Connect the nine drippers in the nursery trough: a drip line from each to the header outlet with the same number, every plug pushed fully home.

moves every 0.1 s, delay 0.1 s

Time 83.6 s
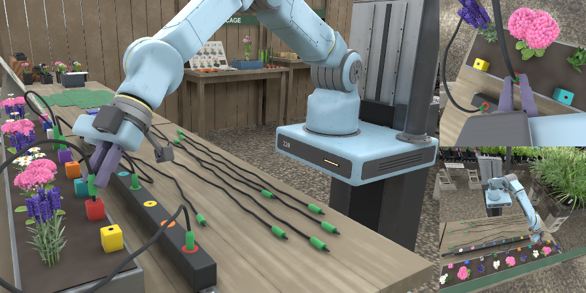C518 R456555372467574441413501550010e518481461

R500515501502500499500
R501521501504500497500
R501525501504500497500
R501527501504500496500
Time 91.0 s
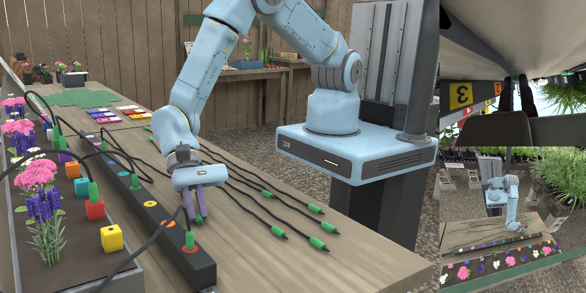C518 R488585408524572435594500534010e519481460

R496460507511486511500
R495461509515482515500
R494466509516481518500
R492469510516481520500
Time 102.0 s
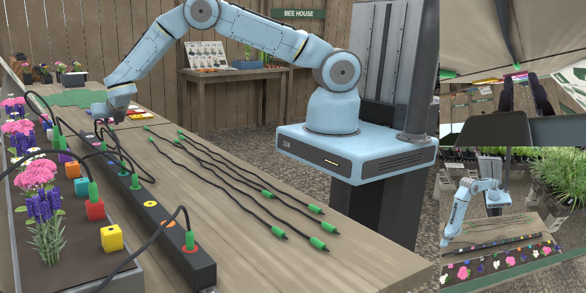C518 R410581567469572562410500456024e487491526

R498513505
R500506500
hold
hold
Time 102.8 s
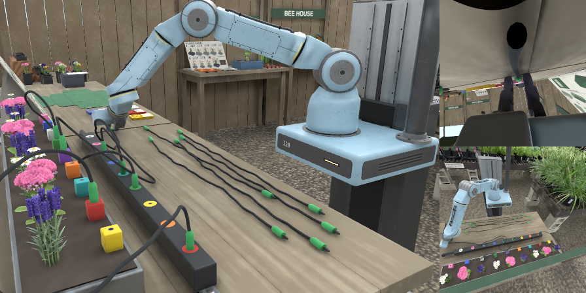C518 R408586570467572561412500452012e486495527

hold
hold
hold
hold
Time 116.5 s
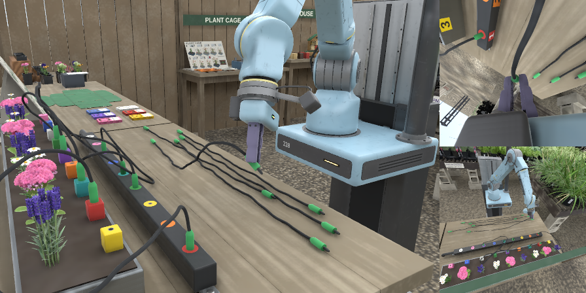C518 R511553396486591462531541586010e553451465

R473493496512491526500
R471496496513490525500
R470499495514488525500
R469503495514487524500
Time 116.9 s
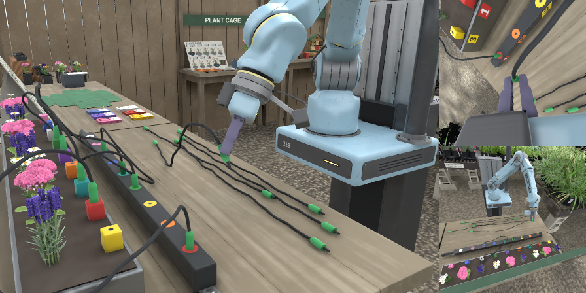C518 R499549394457586474503531595010e568456455

R470508495514486522500
R471514494513485521500
R471524494511486517500
R474533493508488512500
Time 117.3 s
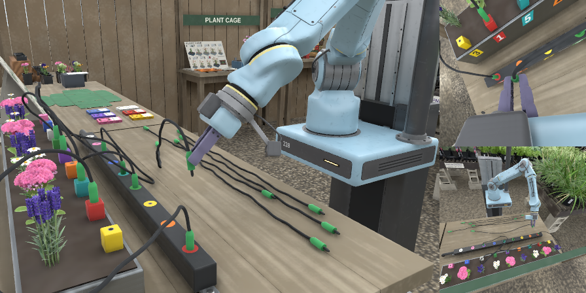C518 R486553391436574477475508596010e574467444

R479535495505493507500
R488529497
R495517499500500500500
hold
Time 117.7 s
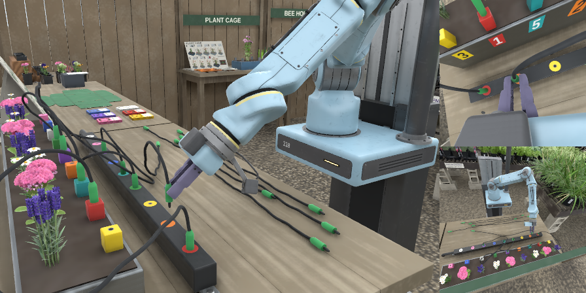C518 R479565389432569476466499594010e571480435

R500501501
hold
hold
hold
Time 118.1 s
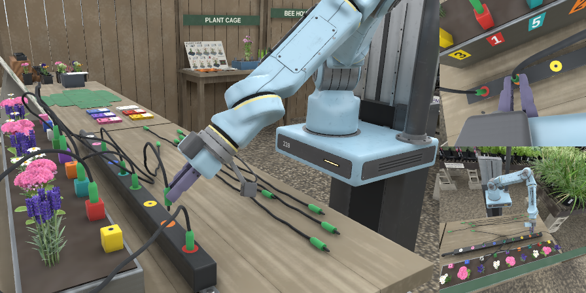C518 R479566389432570476466500594010e570481435

hold
hold
hold
hold
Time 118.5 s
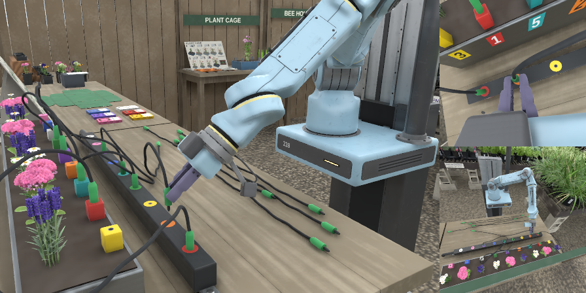C518 R479566389432570476466500594010e570481435

hold
hold
R499505500
R498510500499500501500
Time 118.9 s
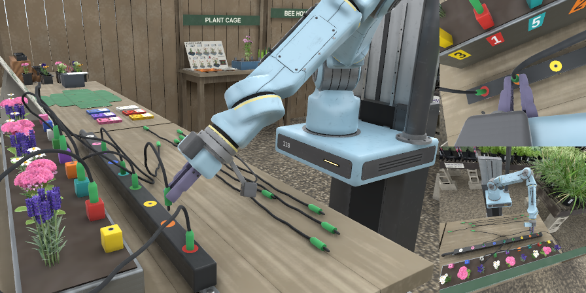C518 R479566389432570476466500594010e570481435

R498511500
R500510500
R500510500
R500511499
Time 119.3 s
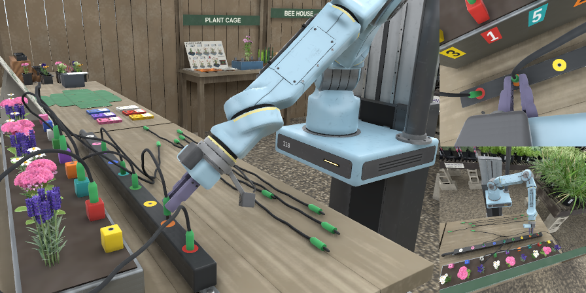C518 R478571389432569475466500594010e570485433

R500512500
R501514500501500499500
R501517500502500497500
R501519501502500496500
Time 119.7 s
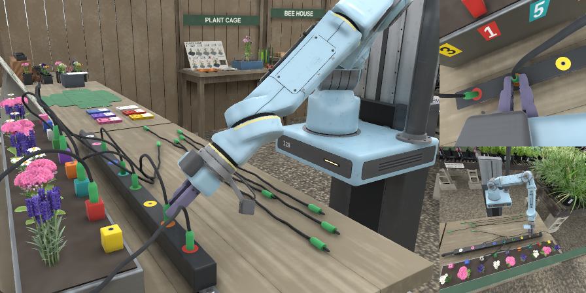C518 R478573389431568475466500594010e570487432

R501521501
R501522501
R501522501502500495500
R501519501
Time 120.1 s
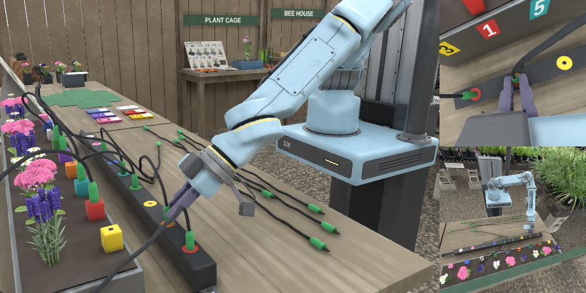C518 R478575389431568475466500594010e570488431

R501512501501501497500
R500507501501501498500
R500502501501500499500
R500499501500500500500
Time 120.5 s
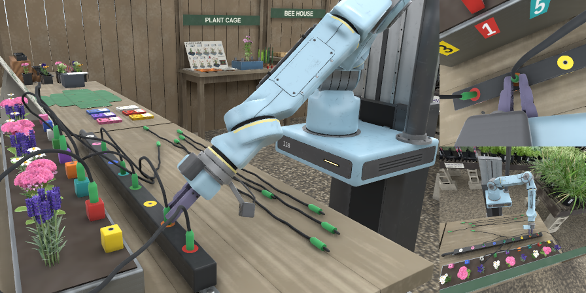C518 R478575389432569475466500594010e569488432

R500498501
hold
hold
R500498500500500500514
R500499500
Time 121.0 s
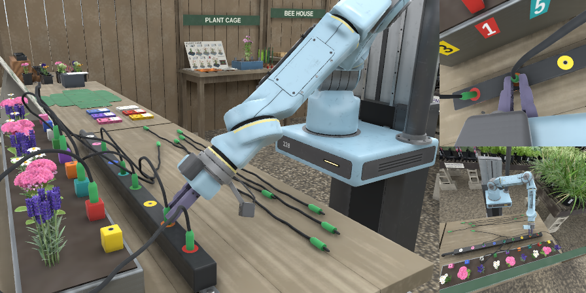C518 R478575389432569475466500594010e569488432

R501499500
R503498500
R512489503
R521478506
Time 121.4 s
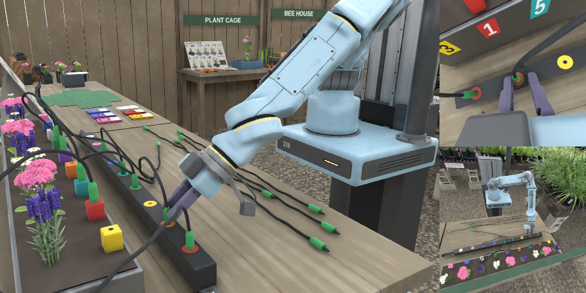C518 R479574389432569475466500594024e570487432

R528465509502497498500
R530456512505493495500
R522453521507489493500
R511459529509487492500
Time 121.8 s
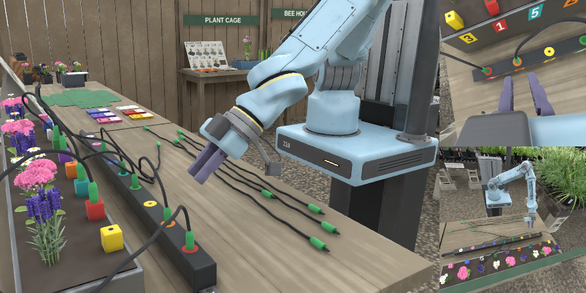C518 R491557394437573473459498591024e577472440

R498473542512486491500
R490488552513485490500e457464550
R485497556515484490500e457475545
R485502555516484489500e460483540
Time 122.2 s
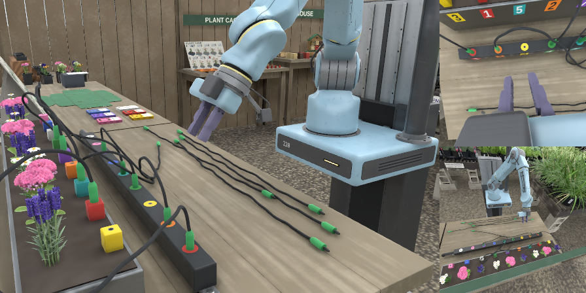C518 R489548413453585476440490580024e563451462

R483503556517485489500e463490536
R482504559519485489500
R482504562522485488500
R482504562523485488500
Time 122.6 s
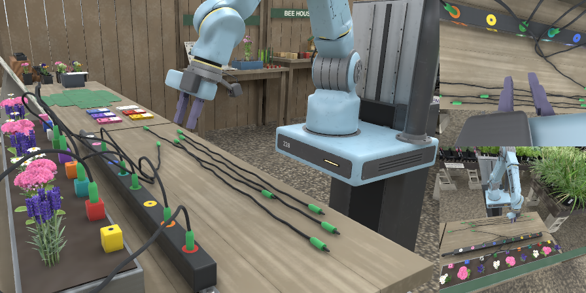C518 R482549439472596493422482560024e547446478

R482504561523484488500
R482503561523485488500
R481503562523485488500
R480502563523484489500
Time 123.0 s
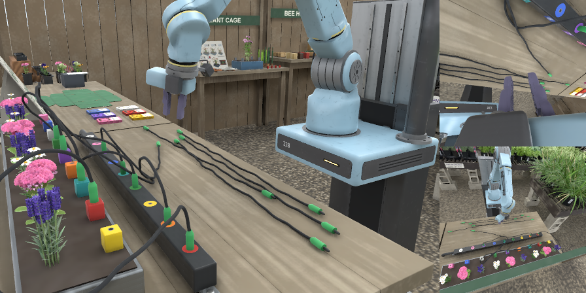C518 R474550466489597522407482533024e537447483

R480504563522484490500
R480507563522485491500
R481515558520485492500
R482525554519485493500
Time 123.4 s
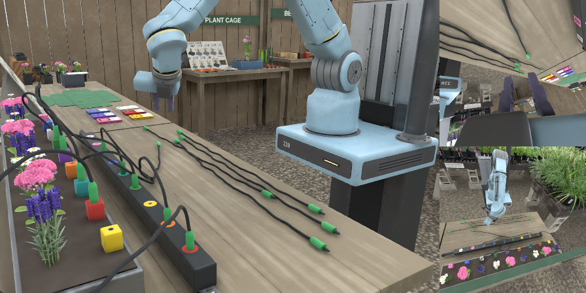C518 R465553493495586550401490506024e528453484

R483535549517486495500
R485544541513487496500
R488544531509491498500
R493535519504496500500
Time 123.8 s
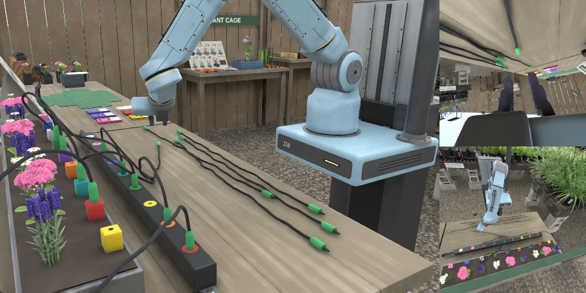C518 R458569513490573567401500485024e516465480

R497523510
hold
R499502500
hold
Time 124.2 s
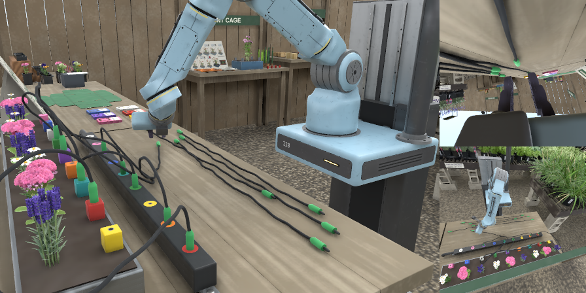C518 R457576517488572569401500483024e511473477

hold
R499505507500499500500
R498510515500497500500
R497516520500497500500
R497520519500497500500
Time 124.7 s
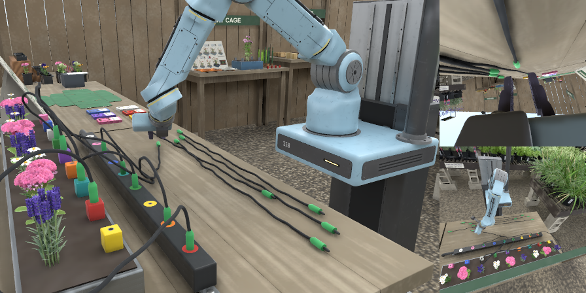C518 R456579520487572568402500481024e509474478

R497517512
R499512505
R500506501
hold
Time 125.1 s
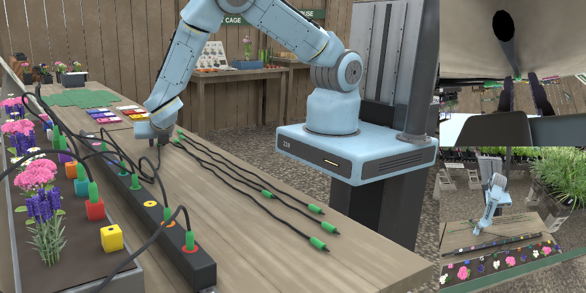C518 R455586526485572568402500478024e505480478

R500502500500500500476
hold
hold
hold
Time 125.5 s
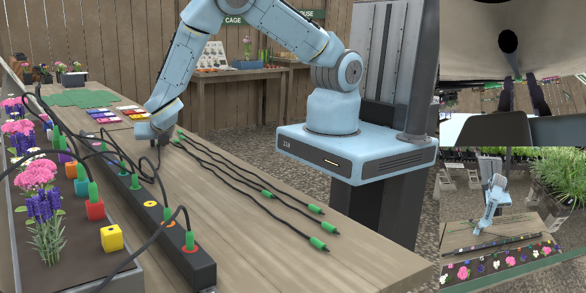C518 R455586526485572568402500478016e505480478

hold
hold
hold
hold
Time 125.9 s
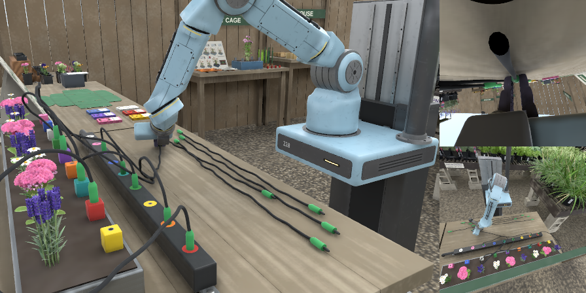C518 R455586526485572568402500478010e505480478

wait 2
R500494499
R500483497499500500500
R500463492495504499500
R500448486490509498500
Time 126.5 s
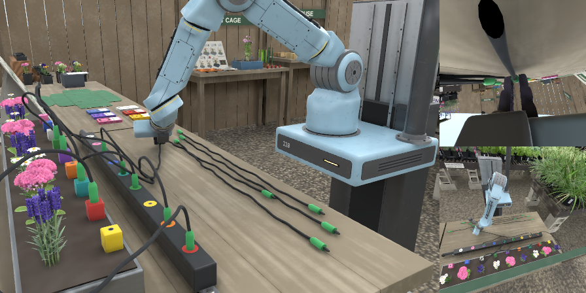C518 R455583526485572568402500478010e507477479

R500442482485514498500
R500441478482517499500
R499442474480518500500
R499445470479519501500
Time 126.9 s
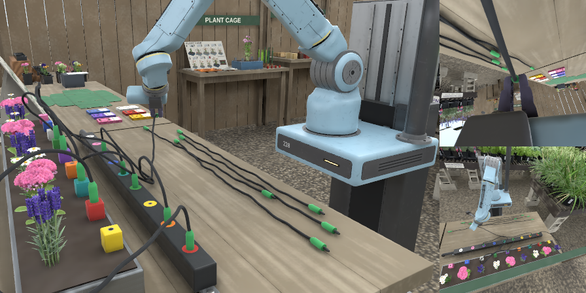C518 R455559518498584553400499497010e515458494

R498453463479519502500
R496460454478520503500
R494473448479519505500
R493483444480519507500
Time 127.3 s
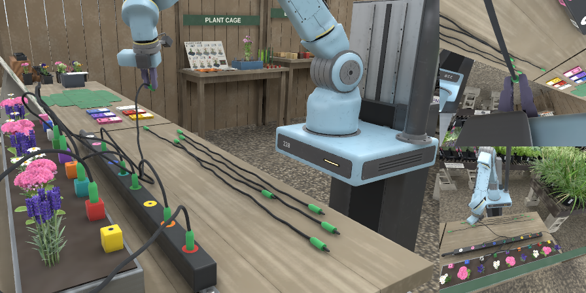C518 R454538502506597524403499526010e522449503

R493491442480519508500
R492496441480519510500
R491499441481520512500e508498486
R491499440483520513500
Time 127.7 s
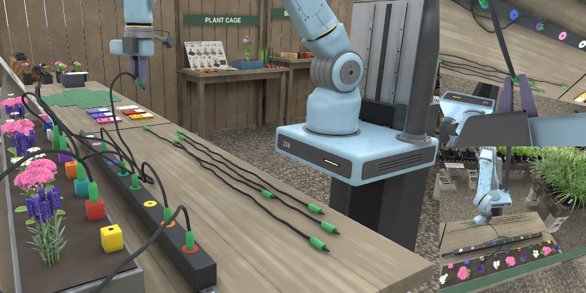C518 R451534477496600494415500552010e525448502

R491499439484520514500
R490499440484519515500
R490499439485519516500
R489499437487520517500
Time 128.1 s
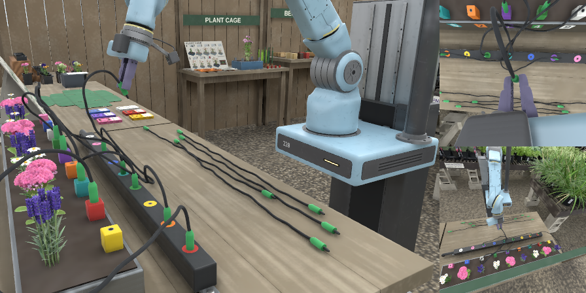C518 R447533451471593475434500575010e529448493

R487502439490519517500
R486507441491517516500
R481518447493513514500
R478528455496510511500
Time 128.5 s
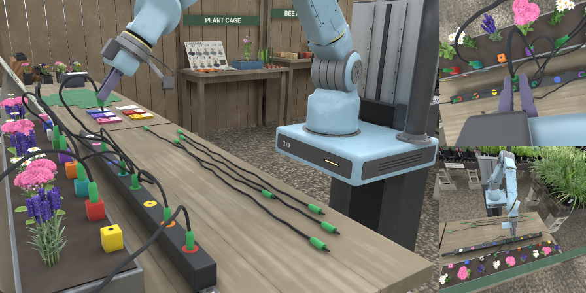C518 R442534425443578473457500590010e535455472

R479530469498506507500
R485525484499502503500
R491515496
hold
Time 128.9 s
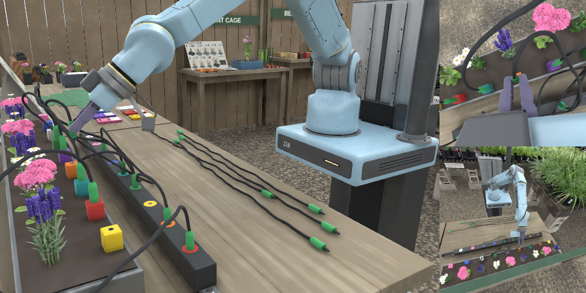C518 R434545411433570476466500594010e534472455

hold
R500500500
hold
R499506499499500501500
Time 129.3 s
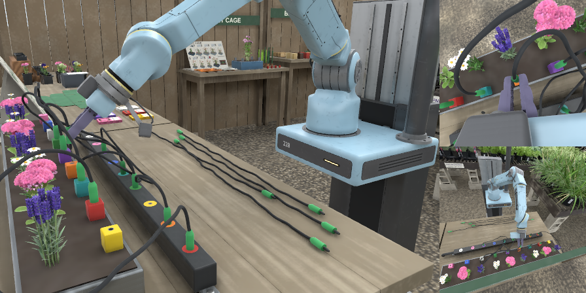C518 R433547411433570476466500594010e533473455

R499511499498500502500
R499513500
R500511500
R500511500
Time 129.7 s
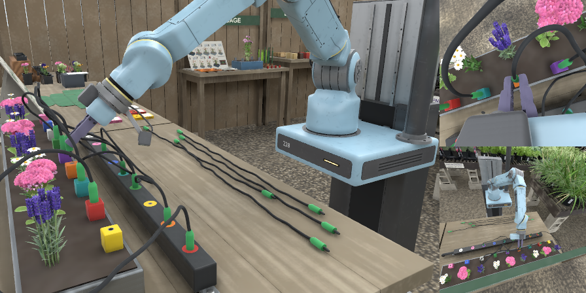C518 R432551411432568475466501594010e532474454

R500512500
R500512500500500499500
R500515500
R500519500501500497500
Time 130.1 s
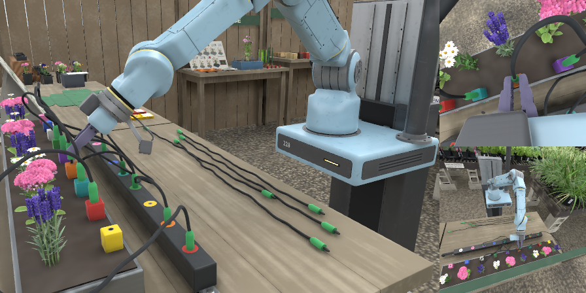C518 R433554411431568474466501594010e530476454

R501522501502500495500
R501524501
R501525500
R501521500
